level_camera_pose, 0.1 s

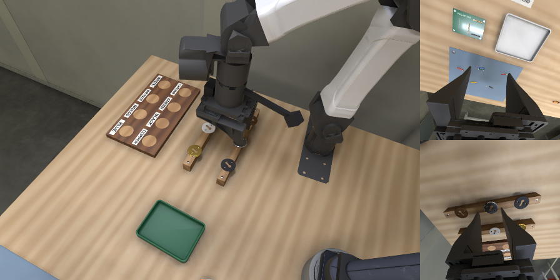R 97 501 378, 0 100 0, -41 0 -91, 44. L -237 447 -46, 6 100 0, -34 2 -94, 75. Camera 557, 4 81 58, 100 -5 0
R524625344500600500459500409044 L441612238506600500466502406075

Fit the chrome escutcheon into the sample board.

R524626344499600500459500409044
